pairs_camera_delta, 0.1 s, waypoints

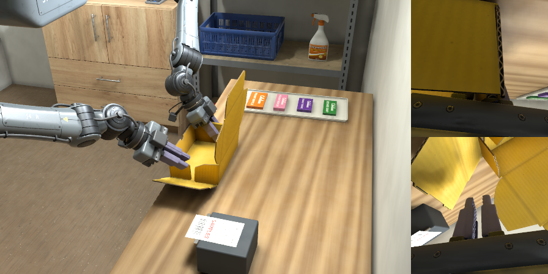R -58 61 1172, 78 46 43, 20 -83 52, 13. L 44 -3 1458, 59 75 31, 32 -56 77, 18. Base. Camera 784, -2 -85 -52

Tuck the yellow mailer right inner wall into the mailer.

R: position x=-17 y=+18 z=-38 rotation rx=+12.7 ry=-3.0 rz=-1.8 grip=-4 | L: position x=+0 y=+2 z=+2 rotation rx=+0.8 ry=+0.1 rz=-0.9 grip=-6 | base forward=+0 left=+0 turn_left=+0.0
